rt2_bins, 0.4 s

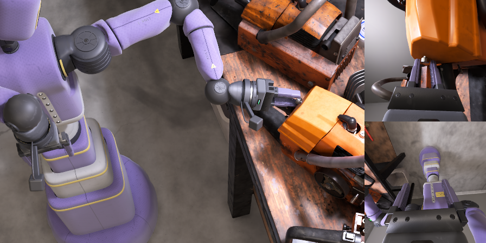R 324 50 339, 0 0 -100, 0 -100 0, 68. L 252 597 168, 31 94 -15, 14 -20 -97, 21. Camera 858 245 1367, -46 6 -89, 25 97 -6

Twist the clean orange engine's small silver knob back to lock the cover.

0 128 129 128 128 128 128 0 123 122 128 128 128 128 177
